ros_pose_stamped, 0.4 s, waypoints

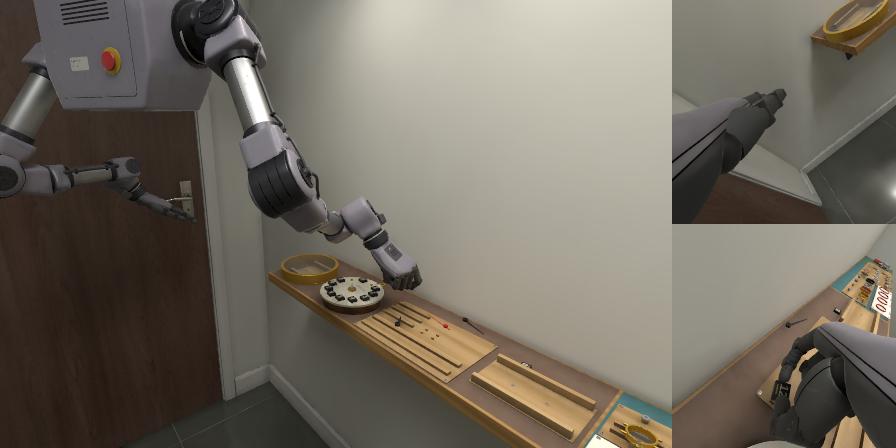R 244 -548 45, 25 1 -97, -26 -96 -8, 7, tips 15 30 109, 22 59 110, 5 45 63, -12 42 57, -28 40 52. L 241 239 108, 0 0 -100, -82 57 0, 29, tips 56 -104 75, 30 -143 96, 5 -153 102, -20 -145 97, -44 -123 85. Base. Camera -623 -716 466, 89 36 -28, 37 -93 0
right_pose: {position: {x: 0.2438, y: -0.5475, z: 0.0453}, orientation: {x: -0.983, y: 0.133, z: -0.122, w: 0.024}}
right_gripper: {position: 0.0067}
right_thumb: {thumb_x: 0.0149, thumb_y: 0.0302, thumb_z: 0.1088}
right_index: {index_x: 0.0220, index_y: 0.0592, index_z: 0.1097}
right_middle: {middle_x: 0.0050, middle_y: 0.0445, middle_z: 0.0635}
right_ring: {ring_x: -0.0117, ring_y: 0.0424, ring_z: 0.0568}
right_little: {little_x: -0.0276, little_y: 0.0397, little_z: 0.0518}
left_pose: {position: {x: 0.2410, y: 0.2385, z: 0.1079}, orientation: {x: -0.465, y: 0.885, z: -0.002, w: 0.001}}
left_gripper: {position: 0.0293}
left_thumb: {thumb_x: 0.0556, thumb_y: -0.1038, thumb_z: 0.0746}
left_index: {index_x: 0.0303, index_y: -0.1429, index_z: 0.0964}
left_middle: {middle_x: 0.0050, middle_y: -0.1534, middle_z: 0.1024}
left_ring: {ring_x: -0.0201, ring_y: -0.1447, ring_z: 0.0972}
left_little: {little_x: -0.0444, little_y: -0.1225, little_z: 0.0851}
base: {forward: 0.0000, left: 0.0000, turn_left: 0.000}

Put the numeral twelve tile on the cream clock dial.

right_pose: {position: {x: 0.2823, y: -0.4689, z: 0.0502}, orientation: {x: -0.981, y: -0.172, z: -0.082, w: 0.030}}
right_gripper: {position: 0.0000}
right_thumb: {thumb_x: 0.0161, thumb_y: 0.0386, thumb_z: 0.1053}
right_index: {index_x: 0.0210, index_y: 0.0514, index_z: 0.1055}
right_middle: {middle_x: 0.0050, middle_y: 0.0446, middle_z: 0.0632}
right_ring: {ring_x: -0.0115, ring_y: 0.0421, ring_z: 0.0574}
right_little: {little_x: -0.0273, little_y: 0.0395, little_z: 0.0522}
left_pose: {position: {x: 0.2411, y: 0.2389, z: 0.1080}, orientation: {x: -0.465, y: 0.885, z: -0.002, w: 0.002}}
left_gripper: {position: 0.0288}
left_thumb: {thumb_x: 0.0554, thumb_y: -0.1039, thumb_z: 0.0746}
left_index: {index_x: 0.0300, index_y: -0.1428, index_z: 0.0966}
left_middle: {middle_x: 0.0050, middle_y: -0.1529, middle_z: 0.1029}
left_ring: {ring_x: -0.0201, ring_y: -0.1446, ring_z: 0.0973}
left_little: {little_x: -0.0442, little_y: -0.1228, little_z: 0.0853}
